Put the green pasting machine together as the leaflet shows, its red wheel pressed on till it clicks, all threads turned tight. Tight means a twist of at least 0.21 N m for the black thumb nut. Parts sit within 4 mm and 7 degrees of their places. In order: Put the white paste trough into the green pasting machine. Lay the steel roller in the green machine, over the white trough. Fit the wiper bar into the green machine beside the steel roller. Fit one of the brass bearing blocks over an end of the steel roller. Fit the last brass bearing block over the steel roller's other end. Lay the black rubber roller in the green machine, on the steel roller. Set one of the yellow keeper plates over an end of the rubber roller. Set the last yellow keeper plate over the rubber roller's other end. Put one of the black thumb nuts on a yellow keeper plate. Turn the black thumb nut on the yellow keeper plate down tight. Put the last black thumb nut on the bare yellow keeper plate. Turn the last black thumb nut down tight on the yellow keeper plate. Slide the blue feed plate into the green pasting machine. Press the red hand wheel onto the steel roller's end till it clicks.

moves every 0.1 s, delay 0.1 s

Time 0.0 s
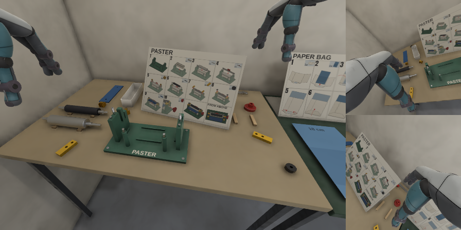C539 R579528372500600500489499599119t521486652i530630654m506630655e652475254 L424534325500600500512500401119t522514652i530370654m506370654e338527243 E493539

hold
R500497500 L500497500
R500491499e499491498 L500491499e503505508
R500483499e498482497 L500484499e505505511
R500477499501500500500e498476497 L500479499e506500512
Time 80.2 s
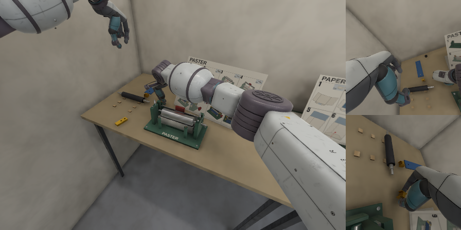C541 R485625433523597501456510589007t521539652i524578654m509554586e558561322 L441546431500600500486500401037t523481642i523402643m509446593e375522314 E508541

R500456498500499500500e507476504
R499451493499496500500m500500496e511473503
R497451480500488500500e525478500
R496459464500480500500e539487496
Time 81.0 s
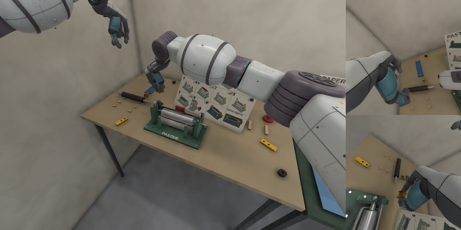C541 R482594413522597511426510566008t521539652i524578654m509555579e579549321 L441545431500600500486500401037t523481642i523402643m509446593e375522314 E508541

R497504472498484500500
R498511487498493500500
R499511496498498500500
hold
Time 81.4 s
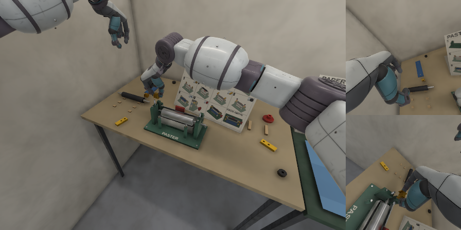C541 R481594401519597515411510545008t521539652i524578654m509555579e587551319 L441545431500600500486500401037t523481642i523402643m509446593e375522314 E508541

hold
hold
hold
hold
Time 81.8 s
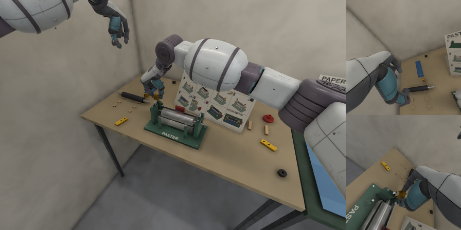C541 R481595400518597514411510545008t521539652i524578654m509555579e587552318 L441546431500600500486500401037t523481642i523402643m509446593e375522314 E508541

hold
R501503499500501502500
R501505498500503504500
R501507498
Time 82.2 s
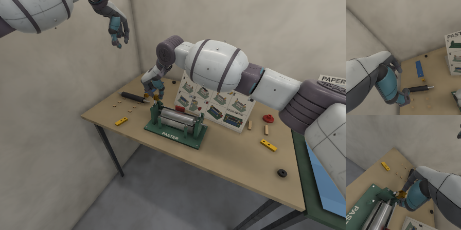C541 R481596400517598514412509546008t521539652i524578654m509555579e588552318 L441546431500600500486500401037t523481642i523402643m509446593e375522314 E508541

R500507499500501502500
R500508500
R500508500
R500508500
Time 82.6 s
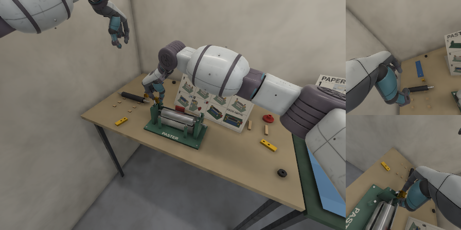C541 R481599400514598513412506548008t521539652i524578654m509555579e589556317 L441546431500600500486500401037t523481642i523402643m509446593e375522314 E508541

R500507500t503515496m500501500
R500504499
R500502499
hold
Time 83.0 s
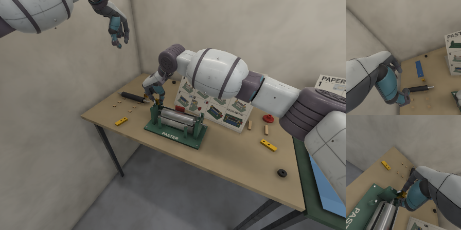C541 R481602399514598514412506548008t522539653i524579654m509556579e589557317 L441546431500600500486500401037t523481642i523402643m509446593e375522314 E508541

hold
hold
R500506500
R500512500
R500515499e501504499
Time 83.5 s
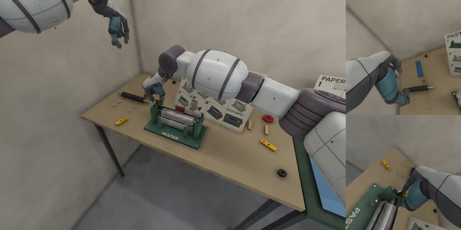C541 R481604400514598513412506548008t522539653i524579654m509556579e589558317 L441546431500600500486500401037t523481642i523402643m509446593e375522314 E508541

R500514499
R500511499
R500509499
hold
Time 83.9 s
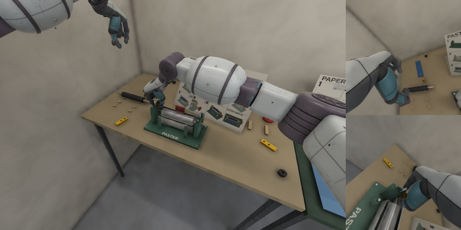C541 R481609399514598513412506548008t521539653i524579654m509556579e589560316 L441546430500600500486500401037t523481642i523402643m509446593e375522314 E508541

hold
R500500499
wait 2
Lt500501501i500499501
Lt501507506i499492507
Lt503517511i498480511
Lt494526510i499477509
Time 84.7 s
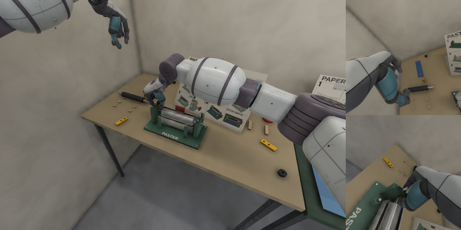C541 R481610400514598514412506548008t521539653i524579654m509556579e589561316 L441546431500600500486500401044t524485645i522397648m509446593e375522314 E508541

Lt495523504i500482503
Lt500514500i501488499
Lt502508499
hold
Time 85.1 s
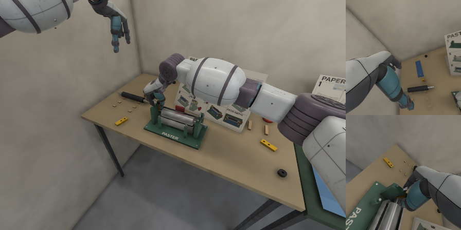C541 R481610400514598514412506548008t521539653i524579654m509556579e589561316 L441546431500600500486500401081t521511652i522372653m509446593e375522314 E508541

hold
Rt503512497i501488497 Lt499494501i500501500
Rt501504499i500495499 Lt500490501i500504501
Rt500499500i501500500 Lt500487501i500507501
R500500500i501500500 Lt500488500i500509501
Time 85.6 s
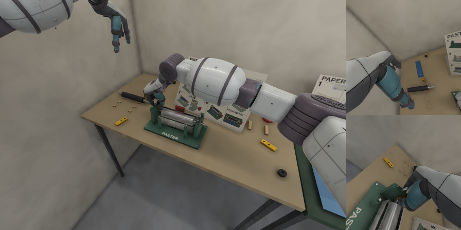C541 R481610399514598513412506548009t521538653i523580655m509556579e589561316 L441546431500600500486500401077t522506653i522373654m509446593e375522314 E508541

Rt500499500i500501500 Lt499489500i499510501
Rt500499500 Lt499489500i499510500
Rt500498500i499501499 Lt500489500i500511500
Lt500488500i500511500
